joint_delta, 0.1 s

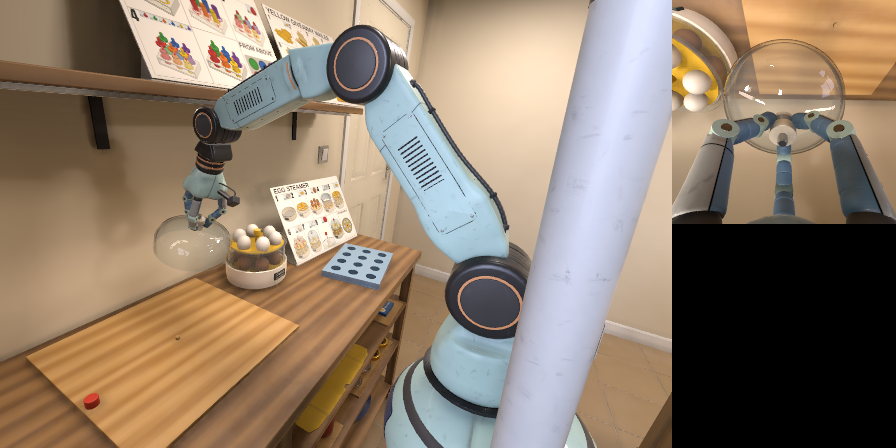R joints -1 29 81 0 46 -60, 645 14 260, 34 1 -94, 45 87 17, 21, tips 0 -19 147, 15 9 146, -17 10 147. Torso joints 317. Base. Camera 11 479 540, 44 -83 -34, -87 -49 8

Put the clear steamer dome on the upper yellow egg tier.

R550483509523499479485t500517492i483489489m521486487 B500500500
